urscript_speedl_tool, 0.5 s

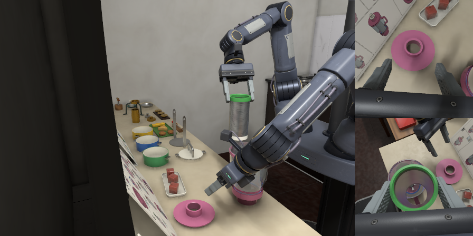R 202 214 852, 3 79 -61, -100 0 -5, 70. L 105 424 663, -48 76 43, 67 0 74, 70. Base. Camera 572, -1 31 95, 100 3 0

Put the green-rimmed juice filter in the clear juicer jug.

speedl(in_tool([0.066, -0.046, 0.080, 0.01, -0.01, -0.01]), a=5) # right
rq_move(110) # right
speedl(in_tool([-0.001, -0.001, 0.001, 0.00, 0.00, 0.00]), a=5) # left
rq_move(93) # left
set_base([0.000, 0.000, 0.000])
